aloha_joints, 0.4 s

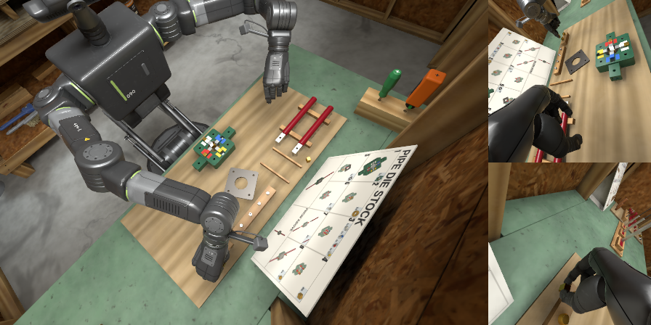R joints 110 7 -117 33 -99 90 -81, 719 -250 65, 0 1 -100, 24 -97 0, 1, tips 15 34 124, 16 56 125, 7 44 64, -10 41 57, -21 41 51. L joints 93 63 -63 102 104 -76 -21, 506 249 129, 0 0 -100, -50 86 0, 21, tips 15 -22 124, 15 -73 126, 6 -43 74, -10 -40 66, -22 -39 59. Torso joints 167. Base. Camera 819 -164 742, -33 25 -91, 76 64 -10
[1.621, 1.097, -1.100, 1.782, 1.807, -1.321, -0.361, 0.22, 0.015, -0.022, 0.124, 0.015, -0.073, 0.126, 0.006, -0.043, 0.074, -0.010, -0.040, 0.066, -0.022, -0.039, 0.059, 1.927, 0.130, -2.045, 0.567, -1.736, 1.568, -1.406, 0.01, 0.015, 0.034, 0.124, 0.016, 0.056, 0.125, 0.007, 0.044, 0.064, -0.010, 0.041, 0.057, -0.021, 0.041, 0.051, 0.167, 0.000, 0.000, 0.000]

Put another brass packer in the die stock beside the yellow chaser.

[1.621, 1.096, -1.100, 1.781, 1.807, -1.321, -0.361, 0.22, 0.015, -0.022, 0.124, 0.014, -0.073, 0.126, 0.006, -0.044, 0.074, -0.010, -0.040, 0.066, -0.022, -0.039, 0.059, 2.049, 0.216, -1.959, 0.998, -1.628, 1.743, -1.043, 0.00, 0.016, 0.046, 0.120, 0.018, 0.045, 0.121, 0.007, 0.045, 0.062, -0.010, 0.043, 0.056, -0.021, 0.041, 0.051, 0.167, 0.000, 0.000, 0.000]
